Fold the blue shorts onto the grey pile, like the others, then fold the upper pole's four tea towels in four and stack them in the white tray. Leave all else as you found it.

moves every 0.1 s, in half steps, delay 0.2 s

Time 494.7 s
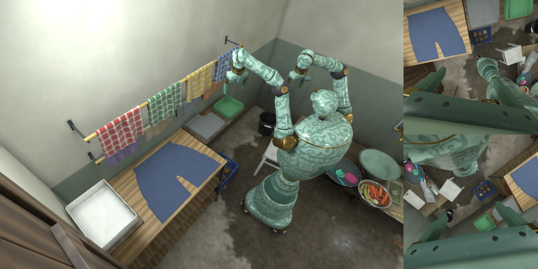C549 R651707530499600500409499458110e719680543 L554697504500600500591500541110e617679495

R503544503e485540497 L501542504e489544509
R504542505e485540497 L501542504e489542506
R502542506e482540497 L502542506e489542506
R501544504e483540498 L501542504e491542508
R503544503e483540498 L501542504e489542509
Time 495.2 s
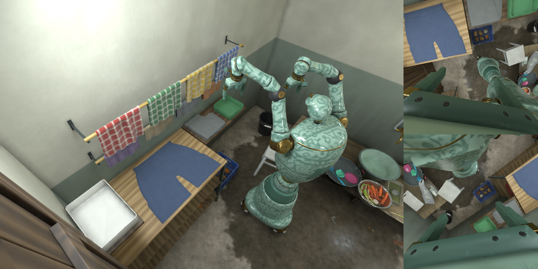C549 R651718530499600499409499458110e719692545 L554708504501600500591499541110e617691498

R503542503e483540498 L501540504e489542506
R503544503e483540498 L503542503e489542509
R503546503e484540500 L503542503e490542510
R503542503e483538498 L501540504e489540509
R503540503500500500500e483538498 L500538503e489538506
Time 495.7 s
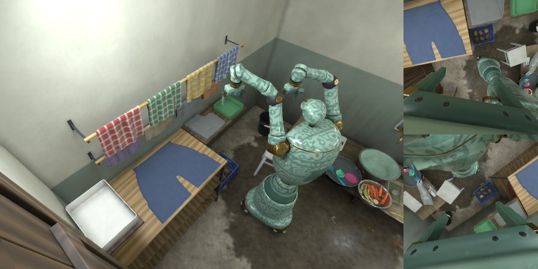C549 R651730530499600499409499458110e718703548 L554720504501600500591499541110e617703502

R503540503e483538498 L501538502e491540508
R503536503e483536495 L503534500e490536503
R504526502500500500500e483532488 L504524502e488530492
R504516499e486518486 L503514500501500502500e488518489
Re486504486 L503504500e489504493
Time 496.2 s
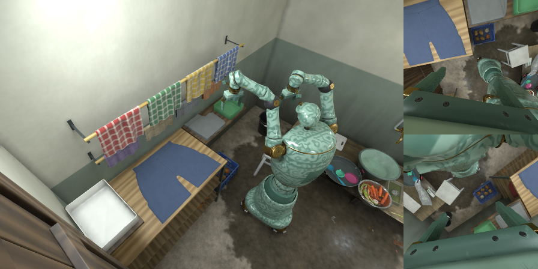C549 R651739529499600500409499458110e717713550 L554729504501600500591499541110e617713504

Le489498496
R503502503500500500500
L499502506
hold
hold
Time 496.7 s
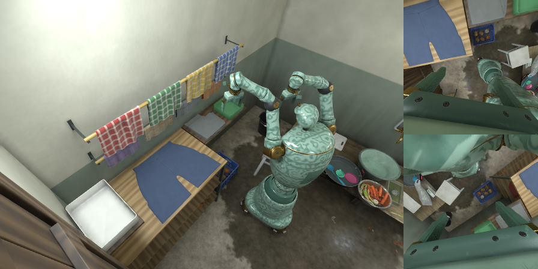C549 R652739529499600500409499458110e717713550 L554729503500600500591500541110e617713504

R503504503 L501500502
L499502496496500501500
L494504489493500501500
L492506484491498502500
L490506475490498503500
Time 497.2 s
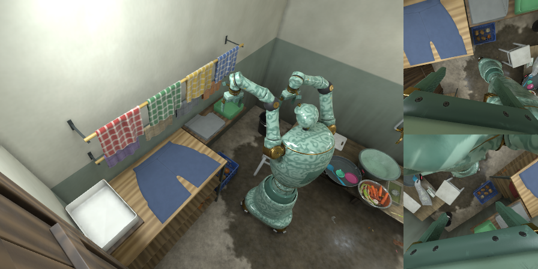C549 R652739529499600500409499458110e717714550 L553729501499600497591502541110e617714504

L488506469487498503500
L484506461483496504500e480504501
L481508454478496505500e478506505
L478510448475494505500e472514513
L475514441471490506500e464522519
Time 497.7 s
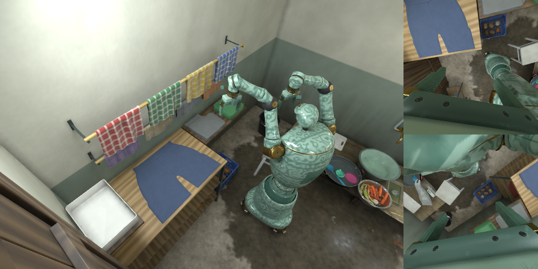C549 R652739529499600500409499458110e717713550 L549731491497599485590510543110e614715506

L470516434467488507500e456532525
L470516432463486505500e450540530
L476512432460484504500e445548534
L483506434455482505500e444556535
L489496436452482508500e444564535
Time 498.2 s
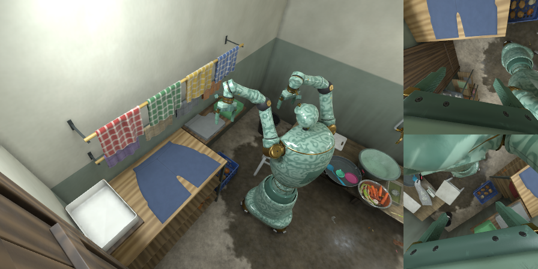C549 R652739529499600500409499458110e717713550 L542735471497587452583529548110e606724515

L495482440449484508500e444572533
L501466445444484510500e442578530
L507452455438486512500e443590528
L516436472433488513500e446592523
L523420494429488514500e447602515
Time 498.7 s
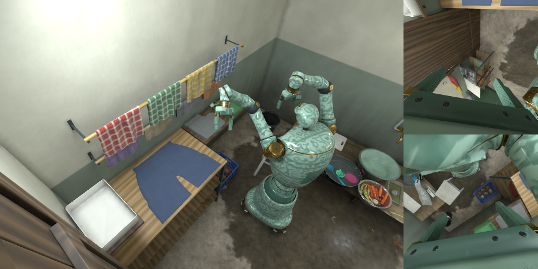C549 R652739529499600500409499458110e717713550 L541728456500558419574555539110e594744525

L529408520423490516500e448608509
L535400552417494519500e454616504
L540398591411498518500e461624496
L548404631407502519500e462626485
L550416666400504520500e463628471
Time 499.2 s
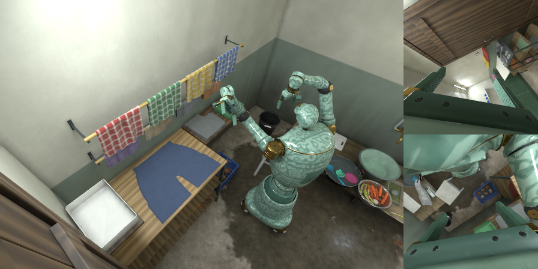C549 R652740529499600500409499458110e717714550 L549703464502491400561579494110e584773528

L542428672396502515500e455614451
L518432630407498509500e443580433
L494430569420492503500e430540420
L482428525430486500500e426514413
L482430510436484498500e429500406
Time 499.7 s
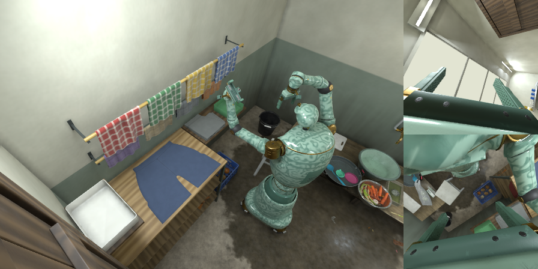C549 R652740529499600500409499458110e717714550 L556682497506420441555552435110e572795517

L484436508438484496500
L486446514437484495500
L487460519435484493500
L491472523434482492500
L496484527436482491500
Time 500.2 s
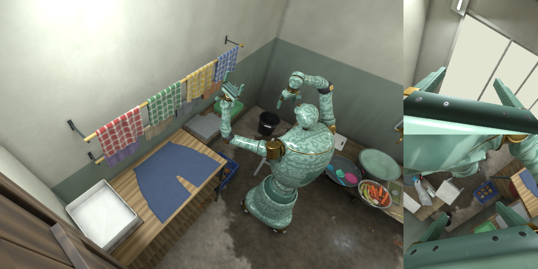C549 R652740529499600500409499458110e717714550 L552666500506400495567508426110e558793494

L505498532434482492500e471474382
L527516545430490493500
L560538567425508494500e487458374
L592562588427530493500e496458384
L609586602429546488500e503462405
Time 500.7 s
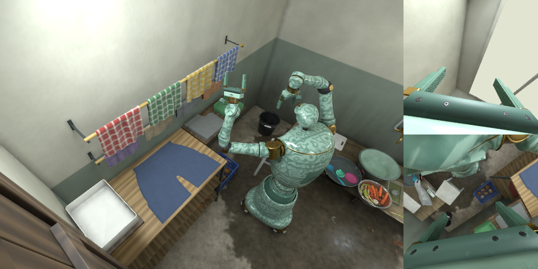C549 R651740529499600500409499458110e717713550 L556668511498416555571460442110e551785469

L608614613425552481500e505470424
L591646627420548478500e505478449
L566672645418536484500e501494494
L554688658422524499500e498502535
L555694656427520515500e497510559
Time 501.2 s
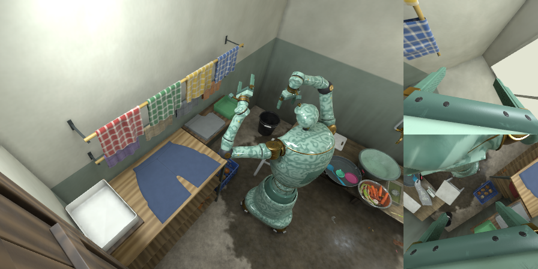C549 R652739529499600500409499458110e717713550 L579702543518469593541416464110e551778458

L565694640432520527500e501508574
L577690613437522533500e505506576
L584688587442526537500e510504572
L582680562446528539500e513502567
L580672541449530542500e517502566
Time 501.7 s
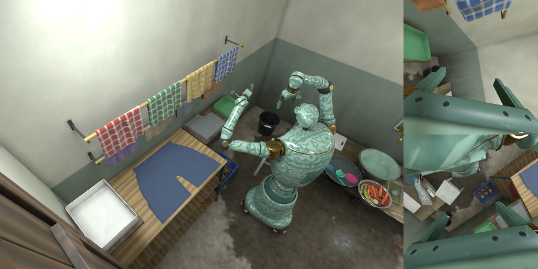C549 R652740529499600500409499458110e717714550 L596753576535532588558419507110e552780480

L572658522454530542500e518498557
L563644508457530543500e519494552
L552632497460530540500e519494546
L541618490465530539500e519496539
L530604483468528537500e518496535
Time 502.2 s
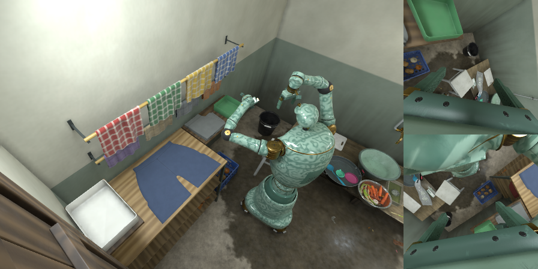C549 R652740529499600500409500458110e717713550 L614794582533577555587453514110e559780499

L523590481471526534500e517494530
L518578480476524530500e516494526
L510566481479522528500
L506556482482520525500
L503546485485518523500
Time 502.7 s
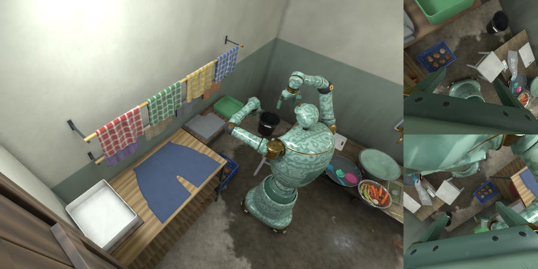C549 R652740529499600500409499458110e717713550 L619817576516595527599483500110e565778510

L501536489487514519500
L500528490489512514500
L499520493492508512500
L499512498495506507500
L501508502
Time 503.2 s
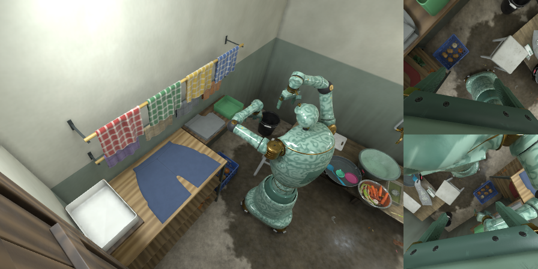C549 R652740529499600500409499458110e717713550 L619826572503599515599499489110e569778515

hold
hold
L500500503
hold
hold
R499502506498500501500
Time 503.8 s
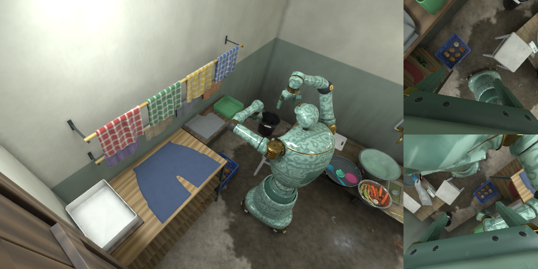C549 R652740529499600500409499458110e717713550 L619827572502599514599500487110e569778515

R496504508497502503500
R492506512494504505500
R489508514492506509500
R485508517489508512500e493508511
R481508518486510511500e493510511
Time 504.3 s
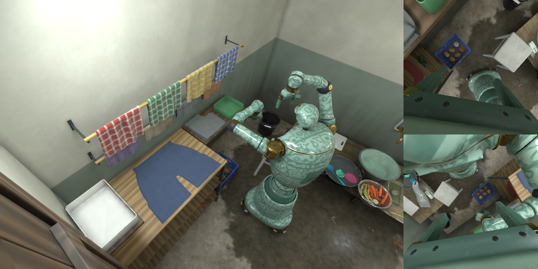C549 R649740531495600496408494461110e717715553 L619827572502599514599500487110e569778515

R475510520483514514500e491514518
R471510521477516516500e493520526
R466510522473520517500e494524531
R462508523468524521500e495528535
R458506524464528522500e498532538
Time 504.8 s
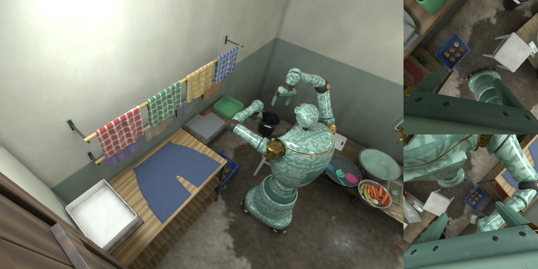C549 R642742535481596480406476477110e718720561 L619827572502599514599500487110e569778515

R455500527455532521500e500538541
R452496529450536520500e501542543
R451492535444540520500e501548546
R449486542436544519500e507554546
R448480553426548517500e508558545
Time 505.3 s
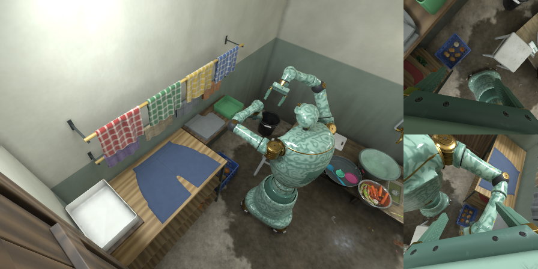C549 R629742542454576453411458520110e721732574 L619827572502599514599500487110e569778515

R452476568418552513500e513562544
R456474585411554511500e513570544
R461476604404554509500e517574540 L503502503
R466482626397554507500e521574535
R476496648390556504500
